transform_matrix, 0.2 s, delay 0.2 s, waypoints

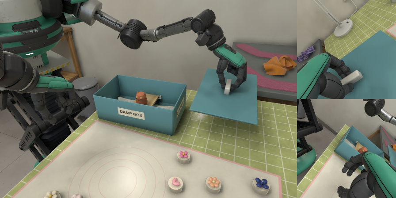R 398 -116 161, 0 0 -100, -24 97 0, 32, tips 15 23 124, 24 70 125, 6 70 125, -10 40 66, -21 39 59. L 699 311 132, -1 0 -100, -97 -22 1, 10, tips 15 -34 124, 23 -59 125, 6 -59 125, -10 -41 57, -22 -41 51. Base. Camera 848 -298 458, -53 66 -53, 80 60 -5
right matrix: -0.971 -0.240 -0.002 0.398 -0.240 0.971 0.004 -0.116 0.001 0.005 -1.000 0.161; gripper: 0.032; thumb: 0.015 0.023 0.124; index: 0.024 0.070 0.125; middle: 0.006 0.070 0.125; ring: -0.010 0.040 0.066; little: -0.021 0.039 0.059
left matrix: 0.224 -0.975 -0.006 0.699 -0.975 -0.224 0.001 0.311 -0.003 0.005 -1.000 0.132; gripper: 0.010; thumb: 0.015 -0.034 0.124; index: 0.023 -0.059 0.125; middle: 0.006 -0.059 0.125; ring: -0.010 -0.041 0.057; little: -0.022 -0.041 0.051
base: 0.000 0.000 0.000

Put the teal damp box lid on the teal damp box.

right matrix: -0.971 -0.240 -0.002 0.397 -0.240 0.971 0.004 -0.115 0.000 0.005 -1.000 0.160
left matrix: 0.067 -0.998 0.000 0.671 -0.998 -0.067 -0.005 0.296 0.005 0.001 -1.000 0.149; gripper: 0.000; thumb: 0.018 -0.061 0.113; index: 0.021 -0.045 0.119; middle: 0.005 -0.047 0.119; ring: -0.010 -0.042 0.056; little: -0.021 -0.041 0.052
